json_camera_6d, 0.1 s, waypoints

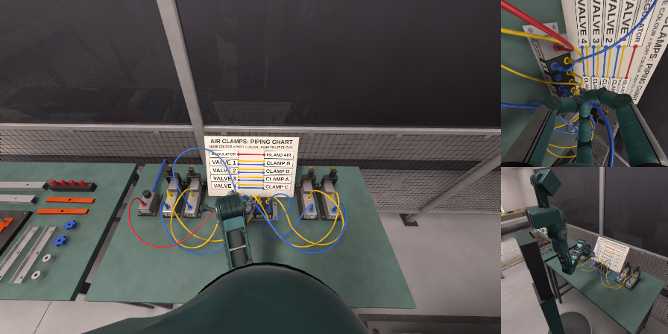R -38 130 756, 24 -14 96, 55 -79 -25, 0, tips 0 0 147, 10 6 150, -10 6 150. Base. Head 13 51. Camera 869, 0 -63 -78
{"arm": {"position": [-0.038, 0.130, 0.756], "rotation": [-0.799, -0.591, 0.113, 0.552, -0.795, -0.251], "gripper": 0.000, "thumb": [0.000, 0.000, 0.147], "index": [0.010, 0.006, 0.150], "middle": [-0.010, 0.006, 0.150]}, "base": [0.000, 0.000, 0.000], "head": [0.225, 0.889]}

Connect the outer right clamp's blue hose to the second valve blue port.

{"arm": {"position": [-0.024, 0.115, 0.771], "rotation": [-0.849, -0.501, 0.171, 0.443, -0.849, -0.289], "gripper": 0.033, "thumb": [0.000, 0.021, 0.130], "index": [-0.023, -0.013, 0.120], "middle": [0.023, -0.013, 0.120]}, "base": [0.000, 0.000, 0.000], "head": [0.241, 0.889]}
